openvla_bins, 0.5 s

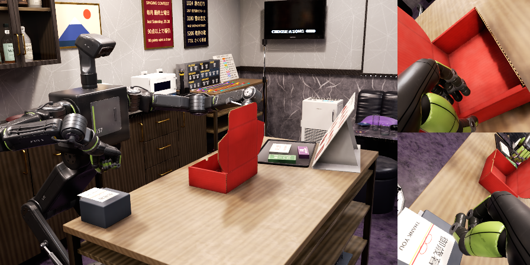R -293 140 1310, 7 95 30, 53 -29 79, 0, tips 35 64 103, 21 42 63, 5 40 64, -10 38 59, -22 37 55. L 171 56 1718, 4 97 24, 49 -23 84, 30, tips 15 -24 124, 21 -70 126, 4 -69 125, -12 -69 122, -28 -72 110. Base. Camera 592, -3 -97 -25

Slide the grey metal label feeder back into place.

124 129 124 128 128 129 0 128 128 128 128 128 128 128 128 128 128 128 128 128 128 128 128 127 128 128 128 128 80 128 128 128 128 128 128 128 128 128 128 128 128 128 128 128 128 128 128
